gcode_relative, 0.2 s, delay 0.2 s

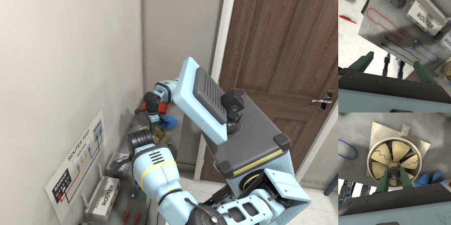R 357 -421 98, -1 0 -100, 19 -98 0, 29. L 468 85 264, 0 0 -100, 0 -100 0, 110. Base. Camera 504 604 946, -19 -80 -57, -98 20 5

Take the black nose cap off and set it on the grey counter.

T1 G91 G1 X0.0 Y0.0 Z0.0 A0.0 B0.0 C0.0 S20.3
